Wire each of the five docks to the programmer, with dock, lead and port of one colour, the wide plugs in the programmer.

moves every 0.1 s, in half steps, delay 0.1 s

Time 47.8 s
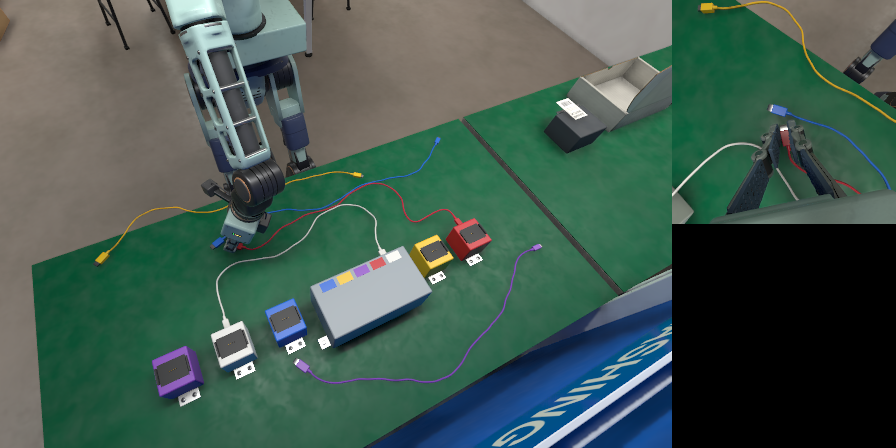C559 R454687344464593507517500599017e452557394

hold
R500500500
R508498498
R517496498
R519498497
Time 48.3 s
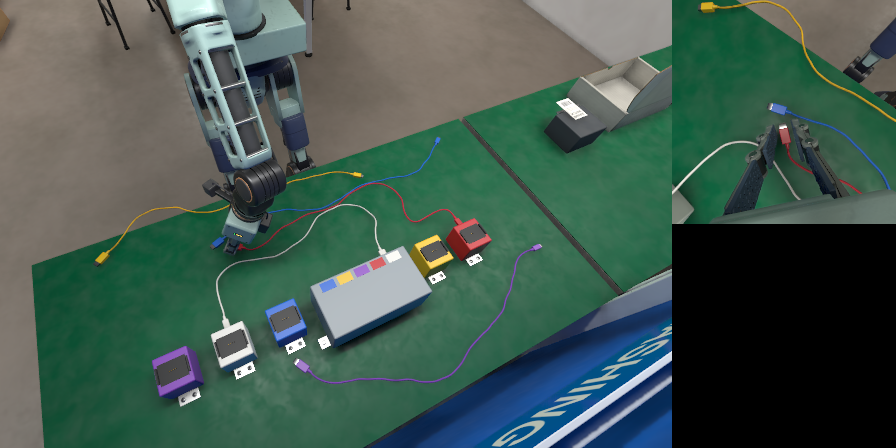C559 R455687344464593507517500599027e452557394

R516502496
R510506497
R504506500
hold
hold
hold
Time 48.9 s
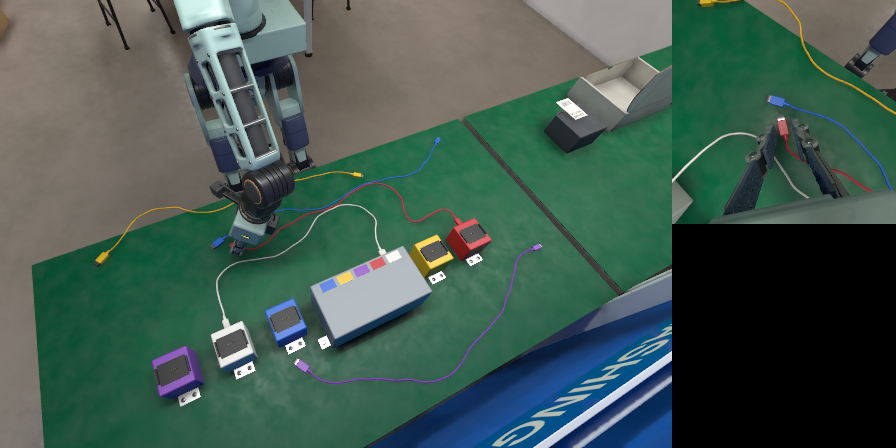C559 R458687343464593506517500599027e454558393

R502502499500502500500
hold
R502502499
hold
hold
R502502499499500498473
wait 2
